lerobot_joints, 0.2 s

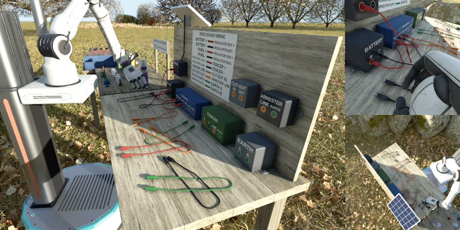R joints -62 40 113 137 -63 22, 460 353 50, 40 17 -90, 41 -91 1, 8, tips 24 45 155, 25 88 157, 9 62 105, -14 57 94, -30 55 84. Torso joints 591. Base. Camera 548 -1085 495, 7 91 -42, 100 -7 0
{"j1.pos": -61.8, "j2.pos": 40.2, "j3.pos": 113.2, "j4.pos": 137.2, "j5.pos": -62.5, "j6.pos": 21.6, "grip.pos": 6, "thumb_x.pos": 24.3, "thumb_y.pos": 45.4, "thumb_z.pos": 155.0, "index_x.pos": 24.8, "index_y.pos": 88.2, "index_z.pos": 156.8, "middle_x.pos": 9.3, "middle_y.pos": 61.9, "middle_z.pos": 105.0, "ring_x.pos": -14.2, "ring_y.pos": 57.2, "ring_z.pos": 93.8, "little_x.pos": -30.1, "little_y.pos": 55.5, "little_z.pos": 84.2, "t1.pos": 590.7, "forward.pos": 0.0, "left.pos": 0.0, "turn_left.pos": 0.0}

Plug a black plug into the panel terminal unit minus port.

{"j1.pos": -61.4, "j2.pos": 42.1, "j3.pos": 110.0, "j4.pos": 140.9, "j5.pos": -64.0, "j6.pos": 20.9, "grip.pos": 6, "thumb_x.pos": 24.2, "thumb_y.pos": 45.5, "thumb_z.pos": 155.0, "index_x.pos": 25.4, "index_y.pos": 88.4, "index_z.pos": 156.8, "middle_x.pos": 9.3, "middle_y.pos": 62.0, "middle_z.pos": 105.3, "ring_x.pos": -14.2, "ring_y.pos": 57.2, "ring_z.pos": 93.9, "little_x.pos": -29.5, "little_y.pos": 55.6, "little_z.pos": 83.9, "t1.pos": 590.8, "forward.pos": 0.1, "left.pos": -0.1, "turn_left.pos": 0.0}
